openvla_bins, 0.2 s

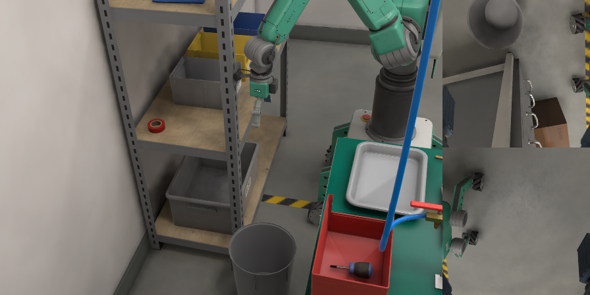R 384 -688 2328, 6 77 63, 33 -62 72, 116. L 125 -103 1680, 6 77 63, 33 -62 72, 116. Base. Camera 1177, -6 -77 -64

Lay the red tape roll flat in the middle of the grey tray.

129 139 138 128 128 128 255 129 139 137 128 128 128 255 128 128 128
